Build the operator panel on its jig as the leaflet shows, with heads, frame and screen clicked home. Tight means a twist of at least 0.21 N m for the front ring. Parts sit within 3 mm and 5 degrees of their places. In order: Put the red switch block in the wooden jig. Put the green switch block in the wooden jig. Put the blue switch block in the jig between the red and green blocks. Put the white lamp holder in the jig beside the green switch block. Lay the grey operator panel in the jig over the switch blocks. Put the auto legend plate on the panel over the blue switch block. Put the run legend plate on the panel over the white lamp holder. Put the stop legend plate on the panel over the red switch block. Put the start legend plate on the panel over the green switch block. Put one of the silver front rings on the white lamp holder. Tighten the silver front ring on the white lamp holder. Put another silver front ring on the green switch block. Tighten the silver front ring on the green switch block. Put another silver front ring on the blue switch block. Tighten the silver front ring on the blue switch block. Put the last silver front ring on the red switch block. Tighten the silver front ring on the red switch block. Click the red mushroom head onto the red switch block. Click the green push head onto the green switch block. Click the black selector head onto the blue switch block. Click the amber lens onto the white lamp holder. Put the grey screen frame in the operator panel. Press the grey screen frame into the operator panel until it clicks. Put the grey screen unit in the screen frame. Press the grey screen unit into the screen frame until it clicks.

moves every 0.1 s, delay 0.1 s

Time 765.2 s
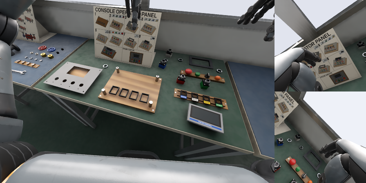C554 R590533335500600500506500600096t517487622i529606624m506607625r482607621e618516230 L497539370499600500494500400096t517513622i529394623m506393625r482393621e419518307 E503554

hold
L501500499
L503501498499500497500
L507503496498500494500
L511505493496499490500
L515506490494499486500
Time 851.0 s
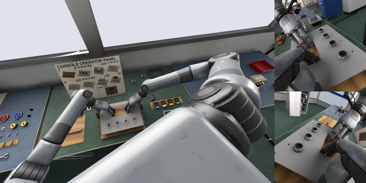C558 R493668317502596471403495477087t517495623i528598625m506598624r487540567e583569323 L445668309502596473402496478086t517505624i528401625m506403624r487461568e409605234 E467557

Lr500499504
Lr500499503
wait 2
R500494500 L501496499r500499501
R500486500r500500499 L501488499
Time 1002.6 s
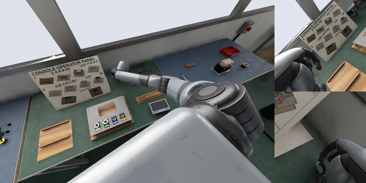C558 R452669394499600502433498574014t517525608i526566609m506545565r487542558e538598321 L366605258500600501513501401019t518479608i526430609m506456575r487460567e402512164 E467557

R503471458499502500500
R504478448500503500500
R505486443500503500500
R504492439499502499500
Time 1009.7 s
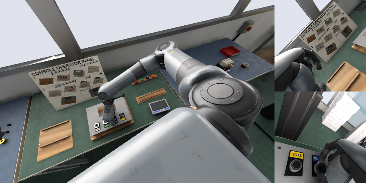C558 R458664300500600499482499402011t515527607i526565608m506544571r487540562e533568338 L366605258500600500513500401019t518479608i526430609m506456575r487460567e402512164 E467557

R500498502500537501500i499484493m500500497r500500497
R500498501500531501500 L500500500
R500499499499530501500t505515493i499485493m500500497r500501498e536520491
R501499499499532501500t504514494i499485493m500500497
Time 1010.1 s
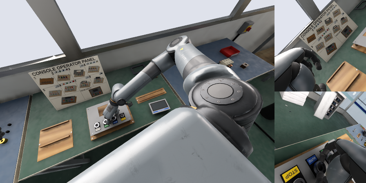C558 R459664301500600500429500429011t516528607i526566608m506544567r487540559e544564340 L366606258500600501513501401019t518479608i526430609m506456575r487460567e402513165 E467557

R502499499500535501500t504513495i499486494r500501499
R502499499501536501500t504512495i499488494m500501498r500501499
R502499499501542501500t504511496i499488495r500501499
R502499499502550501500t504510496i499489495r500501499
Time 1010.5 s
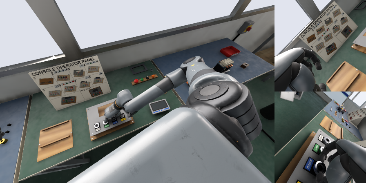C558 R459663300499600499404499473011t516527607i526566609m506544564r487542557e563583328 L366605258500600500513500401019t518479608i526430609m506456575r487460567e402512164 E467557

R502499499502555500500t504510496 L500500500
R502499499501556500500t503509497i499490496
R502500499502558500500t501504498i500496498
R501500498502556500500t499500500i500499500
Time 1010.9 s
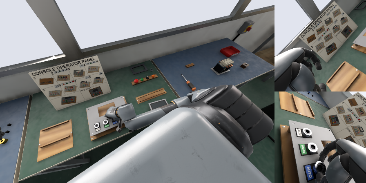C558 R459663301499600500408499540012t516527608i526566609m506545563r486543556e571607300 L366605258500600500513500401019t518479608i526430609m506456575r487460567e402512164 E467557

R501499499501523500500t500499500i500501500
R499499500501478499500t500498500i500501500
R499500502500451499500t500497500i500502499
R500500502499444500500t500496500i500503500e516459564
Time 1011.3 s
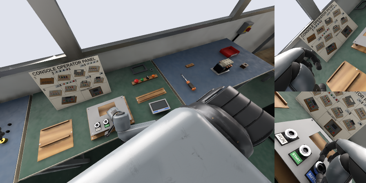C557 R460663302499600502431498572015t516525608i526568610m506545563r486543556e568613290 L366606258500600501513501401019t518479608i526430609m506456575r487460567e403513165 E467557

R499499501499443501500i500503500
R498499500499444500500t501499500m500499502r500499502
R497499500499450500500m500499505r500498504
R497499500498457500500m500500506r500499505
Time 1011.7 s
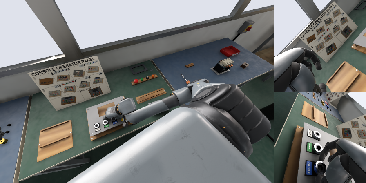C558 R459663300498600501400498507020t516522608i526571609m506545563r486543556e569594316 L366605258500600500513500401019t518479608i526430609m506456575r487460567e401512164 E467557

R498499500498462500500t501500500m500500505r500499505
R499499502499464500500
R500500502499466499500m500499503r500499503
R499500500499467499500m500500503r500500503
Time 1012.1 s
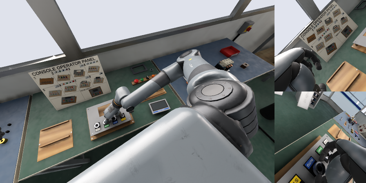C558 R458663300498600500419498441019t517522608i526571609m506544570r487541563e554572336 L366606258500600500513501401019t518479608i526430609m506456575r487460567e402512164 E467557

R499499498499465499500m500500503e471497503
R500499496499456499500i500499500m500500502
R501500496499447499500t500503500i500497500m500500502r500500501
R500500497499443499500t500505500i500499500
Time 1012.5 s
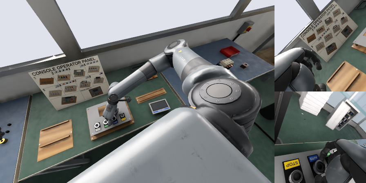C558 R459663301499600500454499411019t517522608i526571609m506544573r487541566e539568339 L366606258500600501513501401019t518479608i526430609m506456575r487460567e402512165 E467557

R499500497499442499500
R499499497499443499500e450502487
R500499497500450499500
R500500498500489499500t500501500
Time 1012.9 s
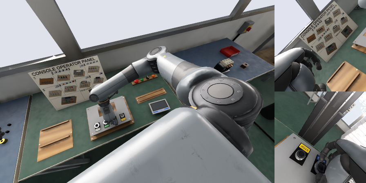C558 R459664300499600498545498411014t517526608i526570610m506544575r487540566e520571335 L366606258500600500513500401019t518479608i526430609m506456575r487460567e402512164 E467557

R500500499500533499500t500499500i500499499
R501500502500553499500t501504498i500492497m500500499r500500499e542498512
R502500503500557500500t501511495i499486494m500500497r500500497
R501499502500557500500t502517493i499483492
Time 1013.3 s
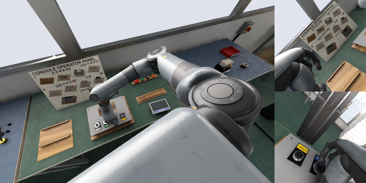C558 R459664300500600499521499402013t517527608i526569609m506544575r487540566e525572336 L366606258500600501513501401019t518479608i526430609m506456575r487460567e402512165 E467557

R500499502500556501500m500500497r500500497e545488507
R499499501500547501500t504517493i499482492m500500497r500500497
R500499501500539501500m500500497
R500499500500534501500m500500497r500500497e533511493
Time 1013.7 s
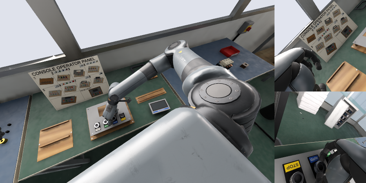C557 R459663301500600499445499417011t517528607i526568609m506544571r487541562e543567339 L366605258500600501513501401019t518479608i526430609m506456575r487460567e402513165 E467557

R500499499499533501500i499482491m500500497e544535480
R500499499500534501500m500500497r500501497 L500500500
R501500500501534501500
R501500499501538500500t503517492m500500497r500501498
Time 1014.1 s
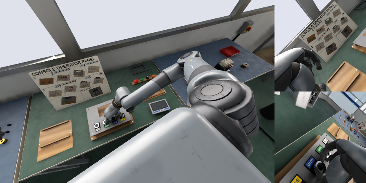C558 R459663300499600499414499449011t517528608i526567609m506544567r487541559e559578332 L366606258500600500513500401019t518479608i526430609m506456575r487460567e402512164 E467557

R501500499501545500500
R501500499501552500500
R502500500501557500500
R502500500502557500500t503511496i499489495m500501500r500501500
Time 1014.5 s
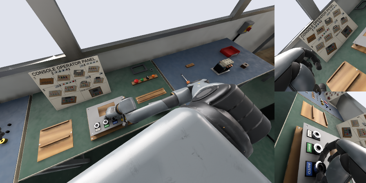C558 R459663301499600499402499519011t516528608i526567609m506544564r487542557e572600309 L366606258500600501513500401019t518479608i526430609m506456575r487460567e402513164 E467557

R501500499502558500500t501503499i500497499m500501500r500501500e477539433
R501500499502551499500t500499500i500501500m500500501r500499500
R501500499501529499500t500498500i500502500m500499500r500499500
R501500500501510499500t500498500i500502500
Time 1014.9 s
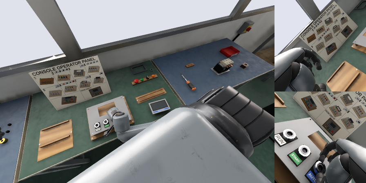C557 R459663301498600501440498580012t516527608i526567609m506545564r486543557e565617282 L366606258500600501513501401019t518479608i526430609m506456575r487460567e402513165 E467557

Rt500498500i500502500
Rt500498500i500502500
R499500499500492500500 L501500500
R498500500499471500500t501499500m500500505r500499504
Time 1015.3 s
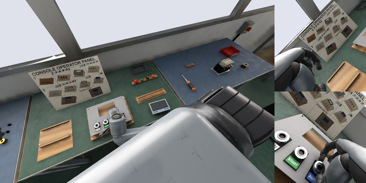C558 R460663301499600502455498589016t516524608i526570610m506544564r487542557e562618279 L366606258500600500513500401019t518479608i526430609m506456575r487460567e402512164 E467557

R498500501499452500500t501499500m500499507r500499505e527474552
R500500502499445500500t501499500m500499507r500499507
R500499503499443500500t501499500m500500506r500500506
R498499501499444500500m500501504r500500504e497448572
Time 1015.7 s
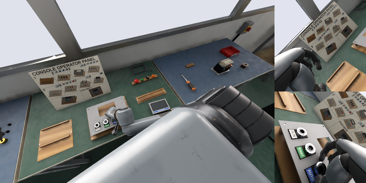C558 R459663301499600502412498547018t516523608i526571610m506543570r487540562e571608298 L366606258500600501513501401019t518479608i526430609m506456575r487460567e402512165 E467557

R497499500498447500500
R498499501498453500500r500500501
R499499500498459500500
R499499501499462500500
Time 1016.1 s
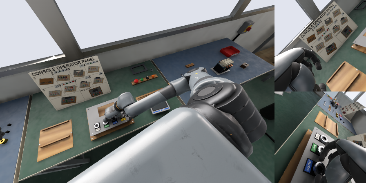C558 R459663300498600501404499471019t517522608i526571609m506544574r487540566e565586325 L366606258500600501513501401019t518479608i526430609m506456575r487460567e402512164 E467557

R499500502499464500500
R499500501499466499500e456469518
R499499499499465499500
R500499497499457499500m500500501
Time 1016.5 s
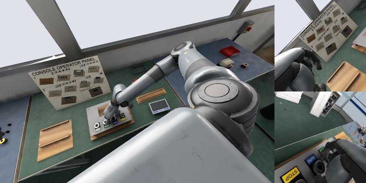C558 R459663301498600500429499430019t517522608i526571609m506544574r487540567e547568338 L366606258500600500513500401019t518479608i526430609m506456575r487460567e402512164 E467557

R499499497499448499500t500502500i500498500
R499499497499443499500t500505500i500494500
R500499497499442499500e449506490
R500500497499442499500i500500499
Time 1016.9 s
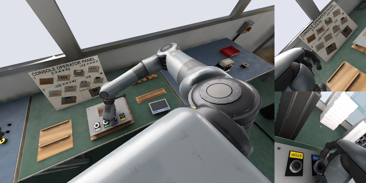C558 R459664300499600499499499400016t517524608i526569610m506544575r487540567e531570337 L366605258500600500513501401019t518479608i526430609m506456575r487460567e402512164 E467557

R500500498500445499500t500499499i500497498e452501485
R500500500500481499500t500505497i499490495m500500498r500500498
R500500501500526499500t502513495i499483493m500500497r500500497
R500500502500551500500t502517494i498482491m500500497r500500497e540497513
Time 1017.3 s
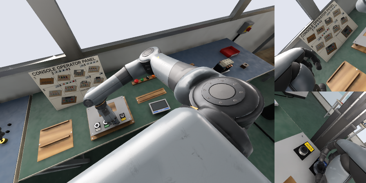C557 R459664300500600498559498419013t517526607i526567609m506544575r487540566e516571334 L366606258500600501513501401019t518479608i526430609m506456575r487460567e403512165 E467557

R500499503500556500500m500500497r500500497
R500499503500557500500t503517493i498481490m500500497r500500497
R500499503500557500500m500500497r500500497
R500499503500550500500t505516493m500500497r500500497e536486505
